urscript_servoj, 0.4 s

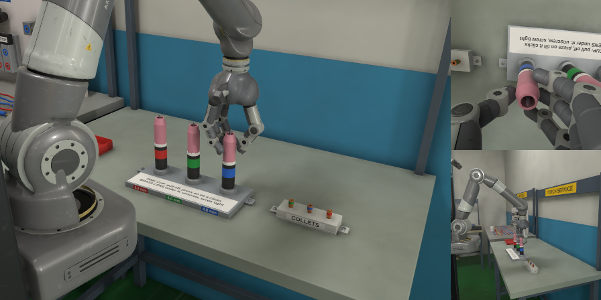R joints 8 15 12 115 -20 59 -114, 523 15 145, -1 0 -100, -25 97 0, 25, tips 0 -25 176, 30 17 178, 0 23 179, -30 8 178. Torso joints 716. Camera -243 -601 570, 70 58 -41, 65 -76 3
servoj([0.1441, 0.2685, 0.2012, 2.0073, -0.3472, 1.0257, -1.9965])
rq_move(213)
set_thumb([0.000, -0.025, 0.176])
set_index([0.030, 0.017, 0.178])
set_middle([0.000, 0.023, 0.179])
set_ring([-0.030, 0.008, 0.178])
set_torso([0.716])

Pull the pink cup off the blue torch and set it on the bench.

servoj([0.1525, 0.2667, 0.2015, 2.0075, -0.3439, 1.0220, -2.0166])
rq_move(250)
set_thumb([0.000, 0.012, 0.157])
set_index([0.030, -0.006, 0.168])
set_middle([0.000, 0.000, 0.169])
set_ring([-0.030, -0.008, 0.169])
